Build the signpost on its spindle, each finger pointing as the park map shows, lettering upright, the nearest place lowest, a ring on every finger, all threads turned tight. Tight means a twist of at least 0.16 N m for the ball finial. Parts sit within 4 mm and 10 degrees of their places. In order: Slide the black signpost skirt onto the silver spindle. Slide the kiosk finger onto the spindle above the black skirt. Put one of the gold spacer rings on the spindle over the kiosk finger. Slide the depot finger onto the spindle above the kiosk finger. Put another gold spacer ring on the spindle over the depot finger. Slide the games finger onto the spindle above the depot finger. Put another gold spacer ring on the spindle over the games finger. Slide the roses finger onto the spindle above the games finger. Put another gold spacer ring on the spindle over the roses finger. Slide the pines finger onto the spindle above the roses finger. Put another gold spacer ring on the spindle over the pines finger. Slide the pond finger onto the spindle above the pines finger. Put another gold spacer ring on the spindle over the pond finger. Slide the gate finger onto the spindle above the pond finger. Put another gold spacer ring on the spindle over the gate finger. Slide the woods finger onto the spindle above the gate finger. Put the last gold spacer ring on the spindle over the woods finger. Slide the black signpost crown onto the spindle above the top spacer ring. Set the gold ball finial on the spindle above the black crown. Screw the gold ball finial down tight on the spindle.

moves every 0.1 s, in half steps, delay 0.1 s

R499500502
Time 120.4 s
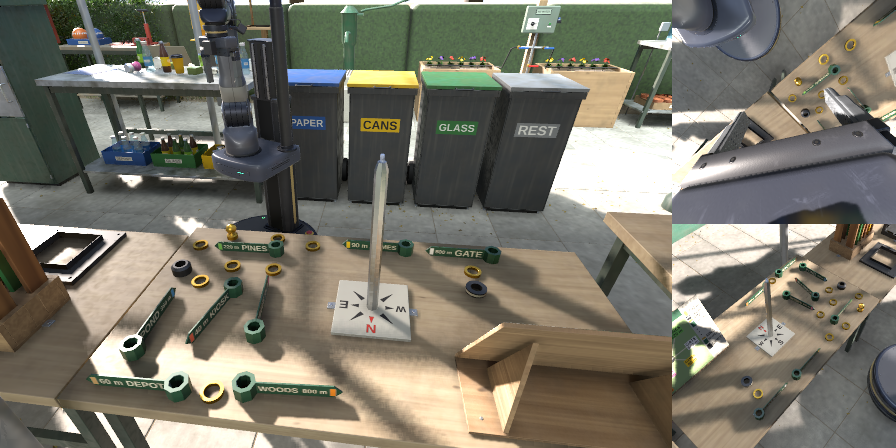C533 R413561546500600501586500449110e397514628

B502503502
B507510506
B513519511
B519529517
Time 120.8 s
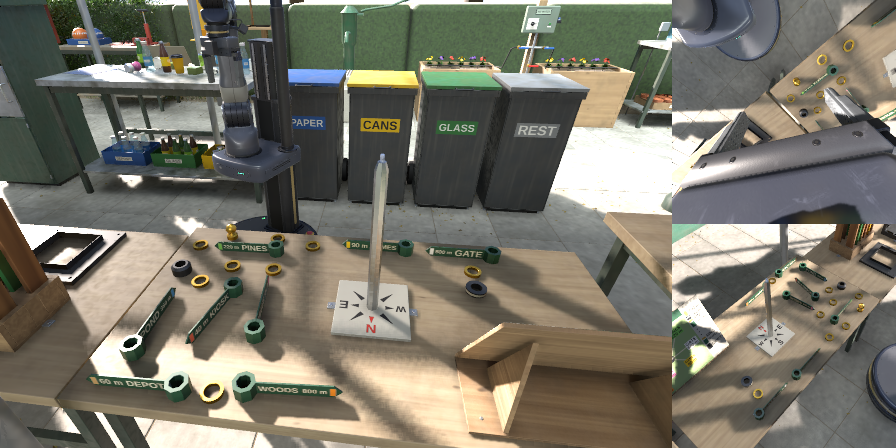C533 R416561542500600500587500451110e399514624

B525537522
B529543525
B533549529
B535553531
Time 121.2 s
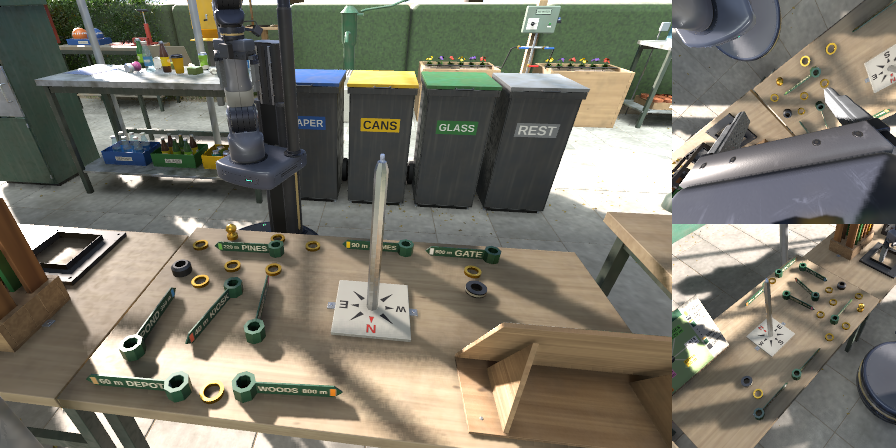C533 R434561524500600500591500458110e410514604

B536555532
B535554532
B535553532
B532548529
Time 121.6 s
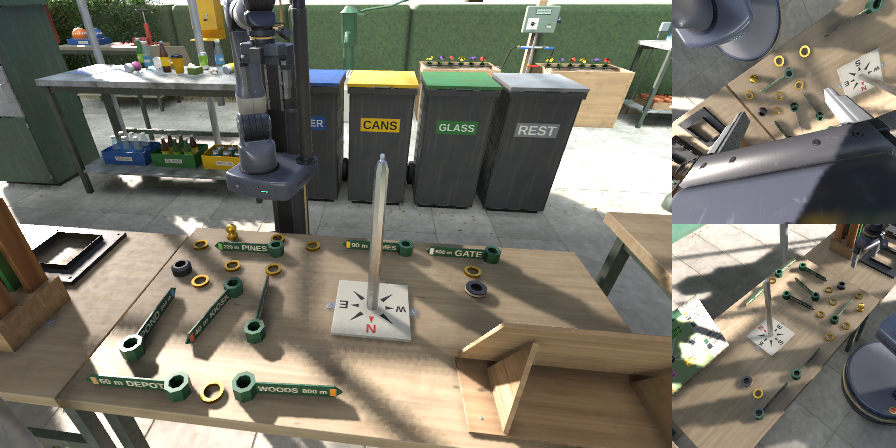C533 R459561502500600501594500467110e428514579

B528542525
B524535521
B519528516
B513519511
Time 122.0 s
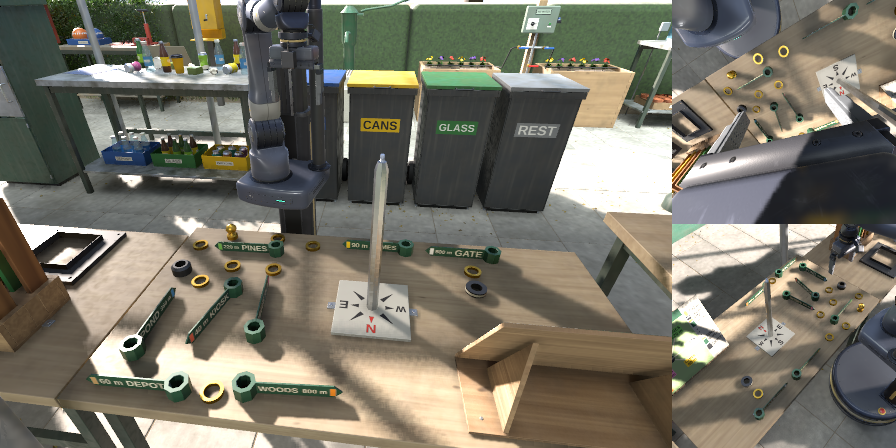C533 R477561488500600501596500473110e440514564

B506509506
B506506505
B514511510
B526522518
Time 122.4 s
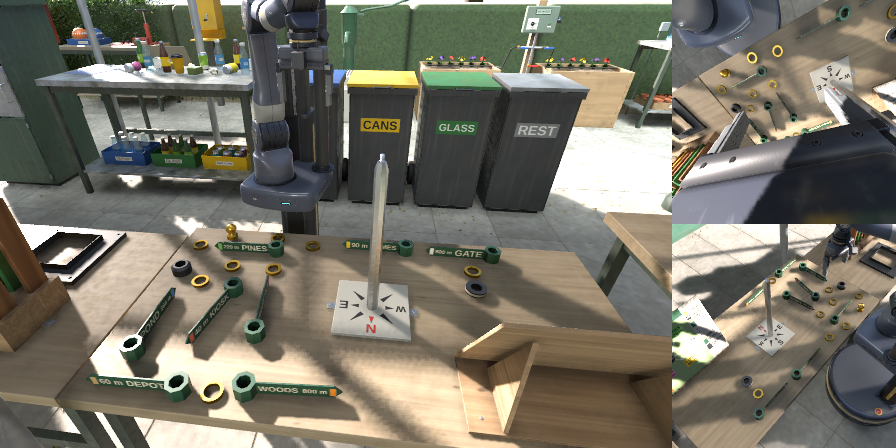C533 R482561485500600500597500475110e444514559

B535531525
B540535528
B540535529
B535531526
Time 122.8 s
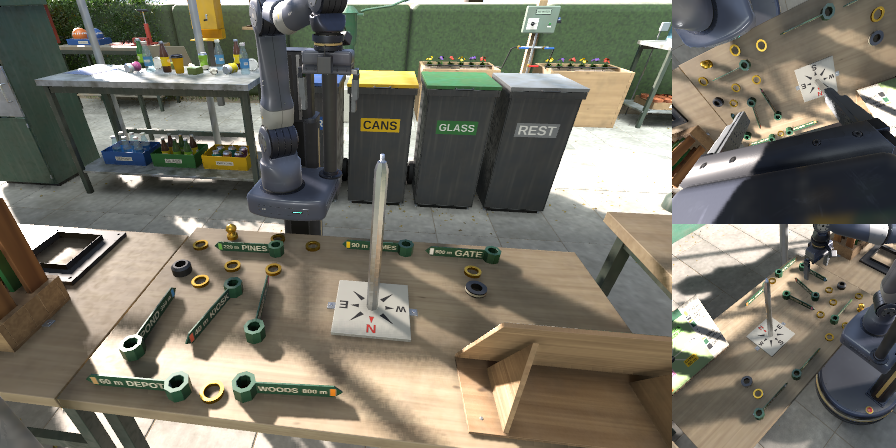C533 R500561468500600501599500483110e456514539

B526524520
B515514512
hold
hold
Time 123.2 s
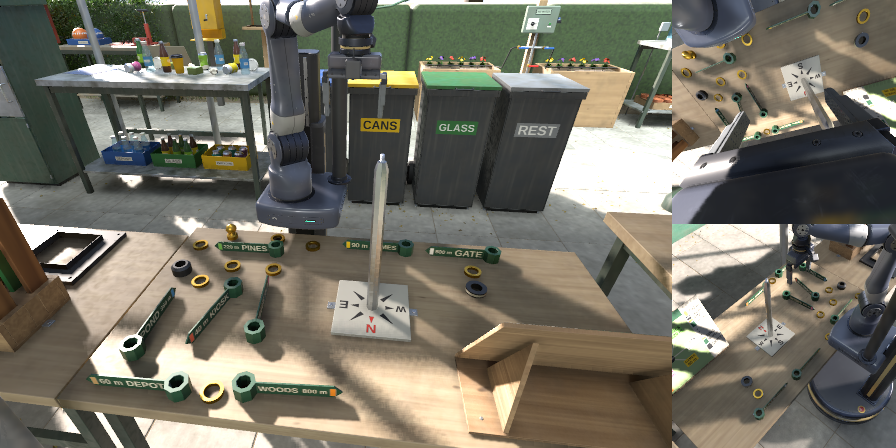C533 R509561461500600501599500487110e462514531

hold
hold
hold
hold
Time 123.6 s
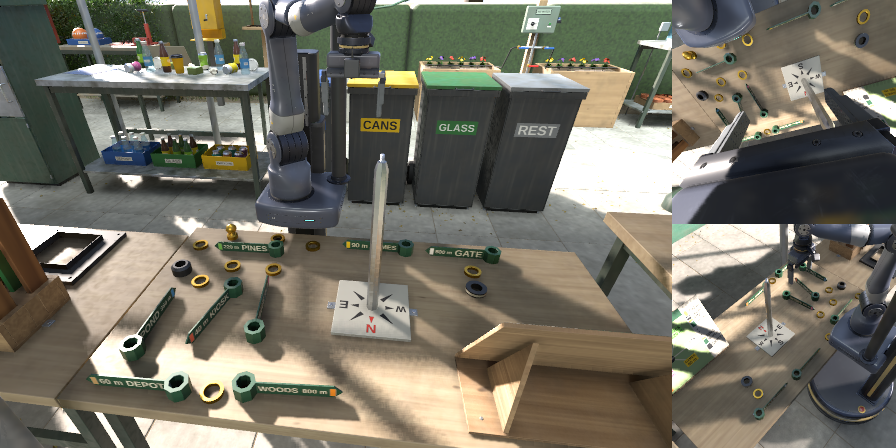C533 R509561461500600500599500487110e462514531

hold
R497490501e500490500
R497474501e500474500
R499460502e500462500
R499458502e500458500
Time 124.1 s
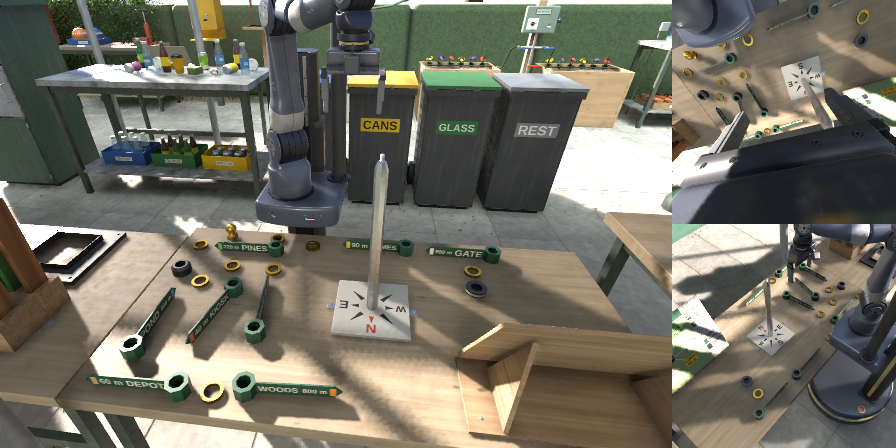C533 R509557461500600500599500487110e462509531

R497464501e500460500
R497478501e500474500
hold
hold
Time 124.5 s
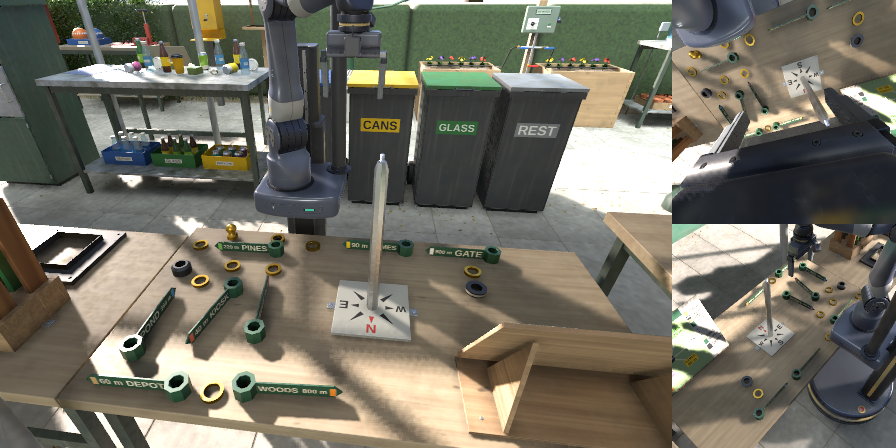C533 R509551461500600501599500487110e462503531

hold
hold
hold
R484508494503502502462
R466520489506504506500
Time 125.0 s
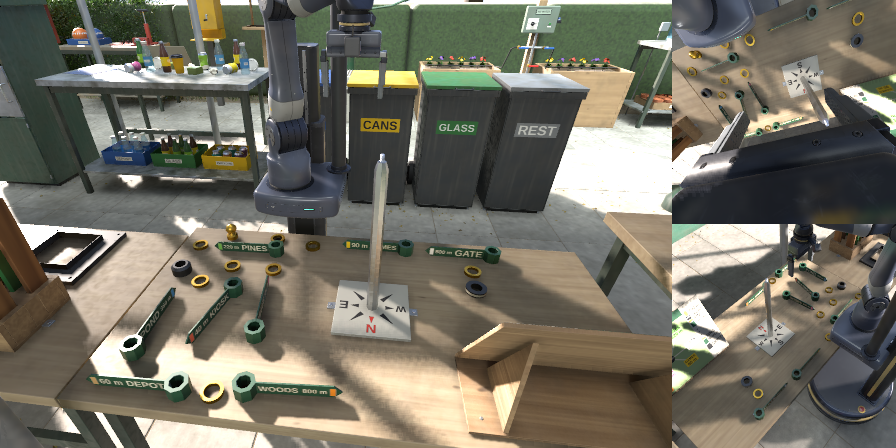C533 R509551461500600501599500487110e462504530

R440540482509508511500
R417558476514512514500
R402568473521514516500
R398572476523512516500
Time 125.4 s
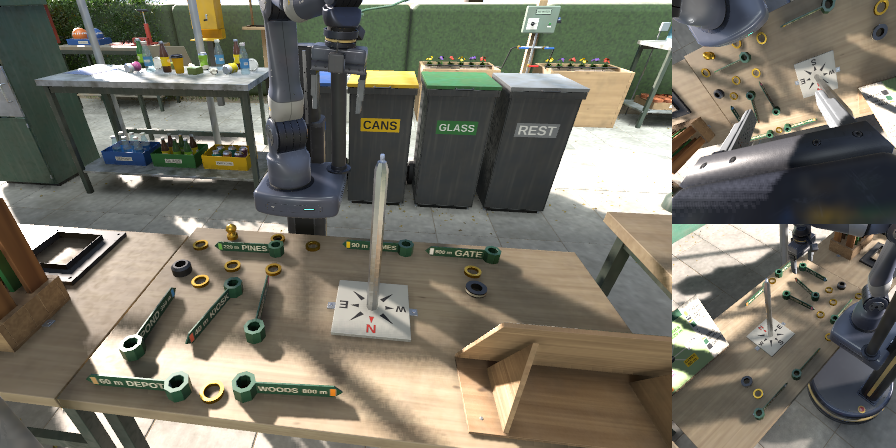C533 R494561457491599510598510481078e463504526

R398574480526510512500
R397574485527510511500
R398572487526508508500
R397572489527506506500
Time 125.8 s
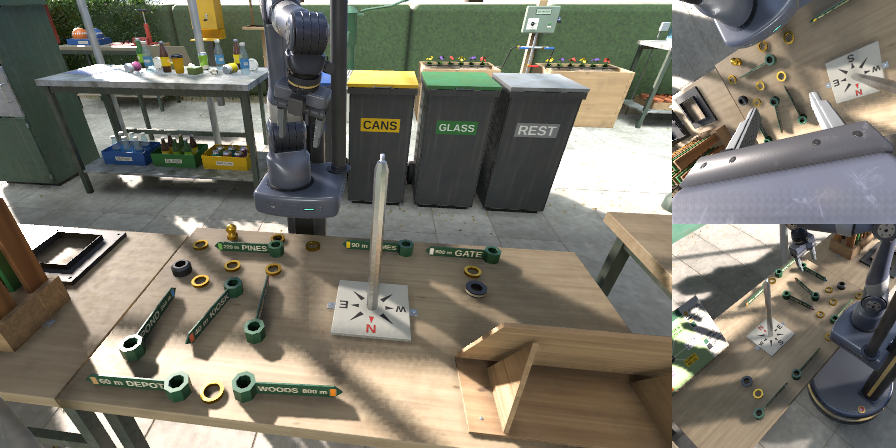C533 R472578453485594531594523476072e463506514

R398570495528506502500
R398570497526506498500
R396570501525504495500
R400568503523504494500
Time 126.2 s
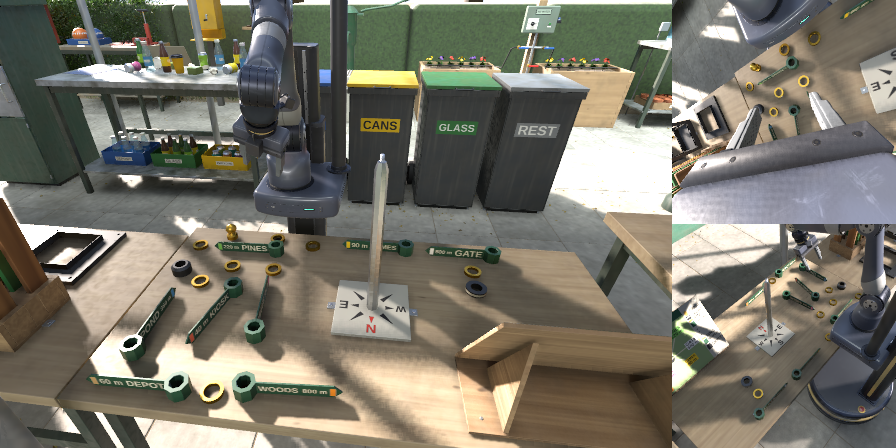C533 R450593452488586550594527477072e458511498

R398570505522504493500
R399570507519504489500
R402570510516504487500
R404572511514504486500
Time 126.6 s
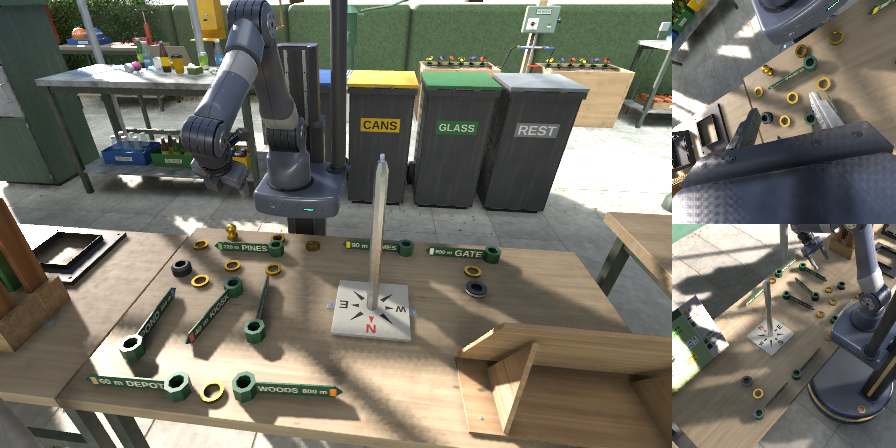C533 R428609453496577564595523478072e446520484

R404576511513502487500
R407578513511502488500
R411582515509502487500
R412584516507504486500
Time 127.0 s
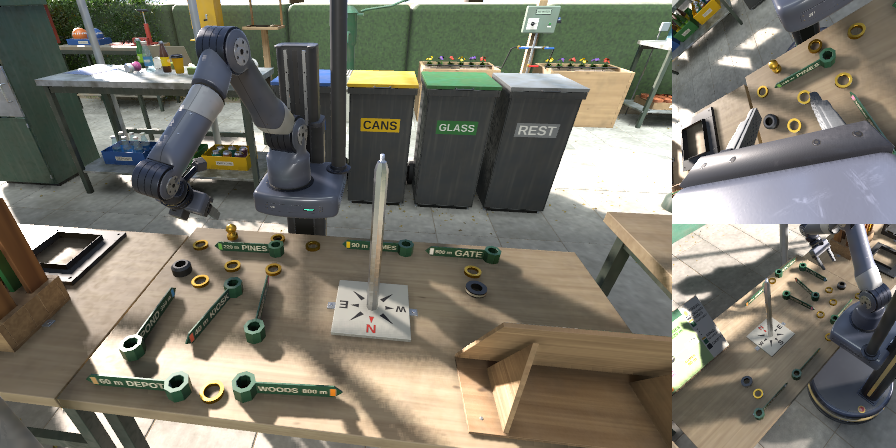C533 R407626455506570571596515477072e429534473

R418588518506504487500
R421594522505502489500
R427596523502502489500
R431598524501502491500
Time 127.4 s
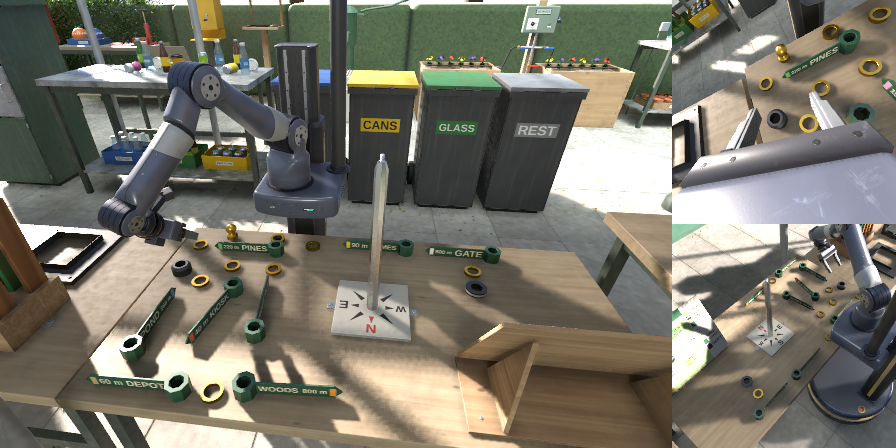C533 R389646459515566574597506475072e413553468

R444590523502502494500
R458578520502502494500
R473556516
R483534511498500499500
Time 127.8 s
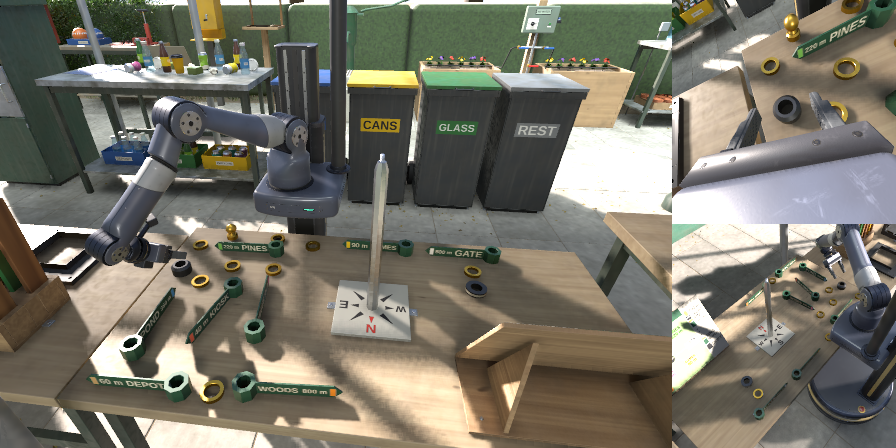C533 R378665464521563575596500473072e404569467

R494514506
R499504502
R502498501500500500500
R502498501
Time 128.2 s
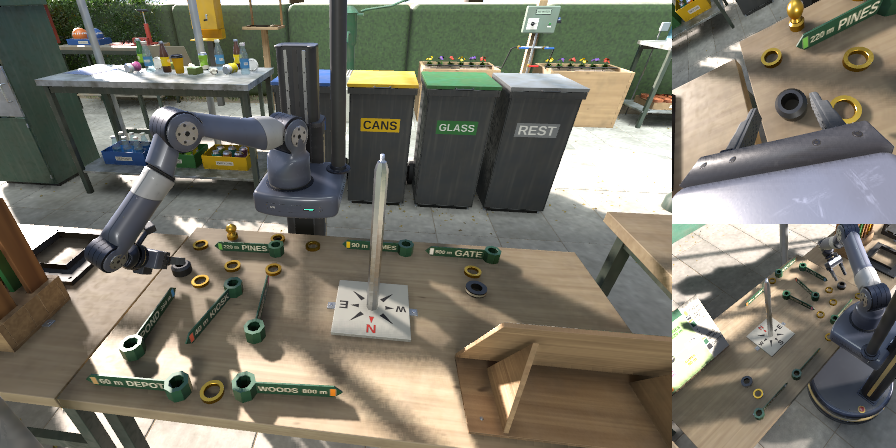C533 R377668465521563574596500473072e403570467

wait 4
R501496503
hold
hold
hold
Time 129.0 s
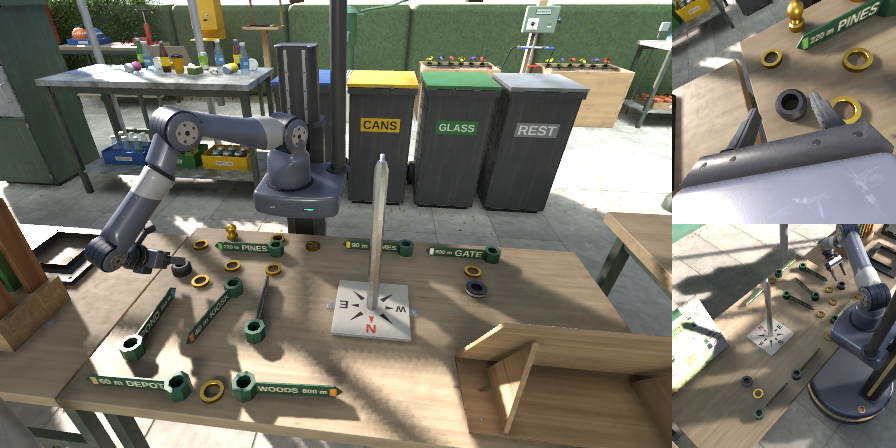C533 R377668465521563574596500473072e403570467

R509502516
R516510527
R516536530500498500500
R514560526
R511556517
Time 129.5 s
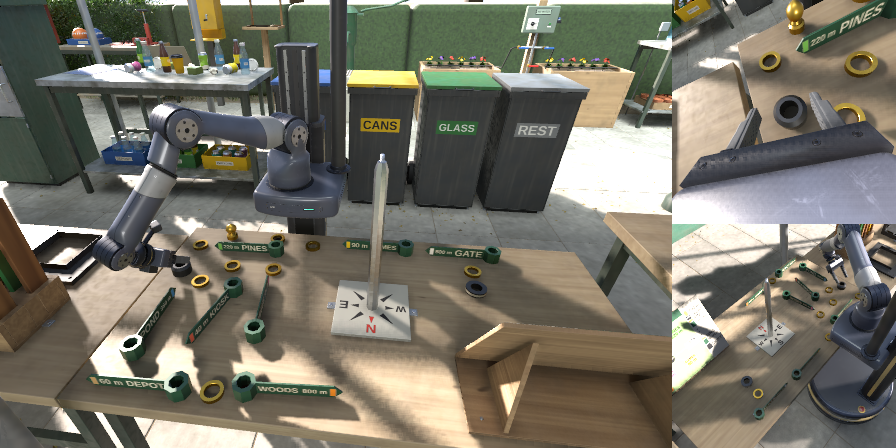C533 R380673470521563575596500474072e402572467

R504538505
R500520500
hold
hold
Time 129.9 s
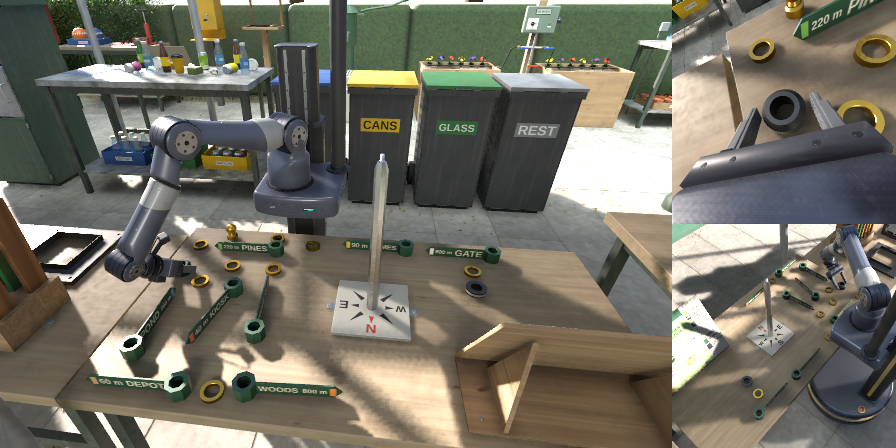C533 R380681471521563575596500474072e401576466

R502498501499500502473
hold
hold
hold
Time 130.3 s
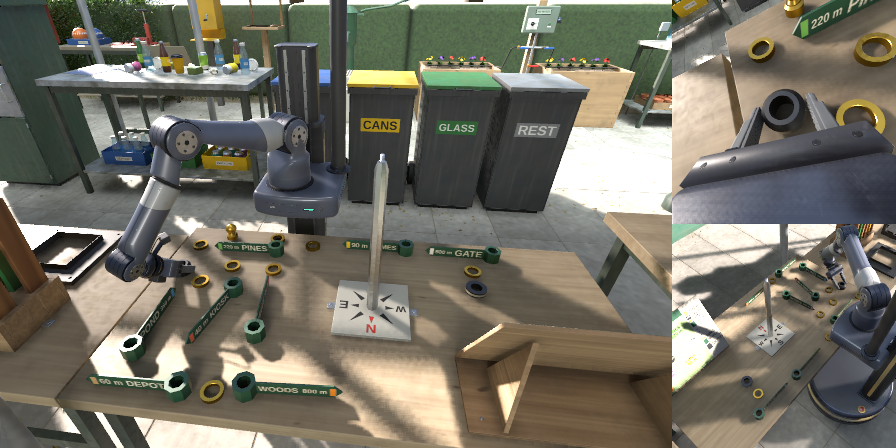C533 R380681471520564574596500474058e402575466

hold
hold
R499480502
R502458501
R508428498500504500500
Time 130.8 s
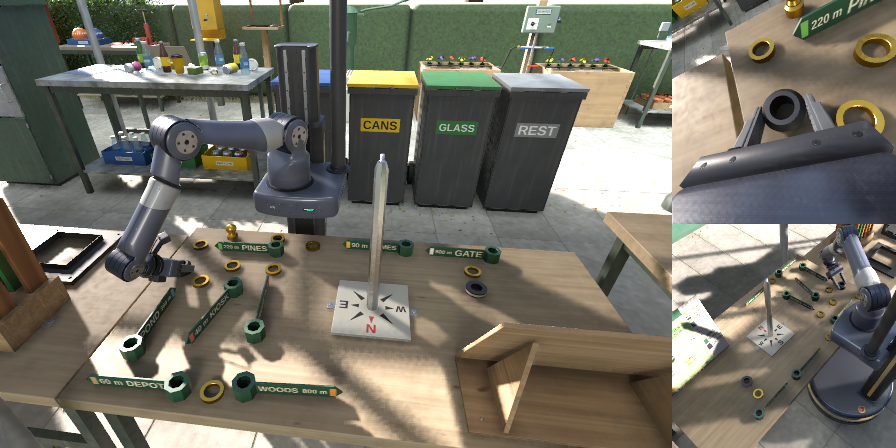C533 R380678471520564574596500474058e402572467

R520404492499508502500
R538392482498514503500
R558392471497518505500
R569398464497522508500
